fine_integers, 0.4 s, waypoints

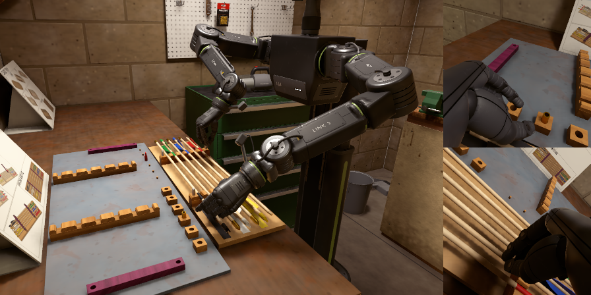R 483 64 83, 0 0 -100, 100 0 0, 0, tips 12 35 104, 20 41 105, 5 41 105, -8 35 51, -18 34 46. L 633 384 67, 47 -56 -68, -77 -64 0, 11, tips 12 -23 105, 13 -56 106, 6 -37 62, -8 -34 55, -18 -33 50. Base. Camera 867 956 445, -41 -84 -36, -90 43 1
48337,6412,8315,22161,22191,-16,0,1250,3452,10388,2018,4111,10494,487,4104,10536,-795,3454,5063,-1794,3362,4593,63269,38441,6671,23577,-11013,10310,1062,1248,-2299,10480,1288,-5572,10562,571,-3670,6207,-818,-3401,5524,-1755,-3317,5003,0,0,0

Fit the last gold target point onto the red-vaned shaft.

48352,6413,8307,22163,22191,-18,0,1318,3926,10257,1953,3919,10419,473,3907,10447,-799,3464,5041,-1767,3363,4590,66609,35606,3439,23604,-11019,10301,1073,1317,-2347,10477,1283,-5589,10562,569,-3666,6212,-823,-3410,5437,-1776,-3320,4977,8,18,2
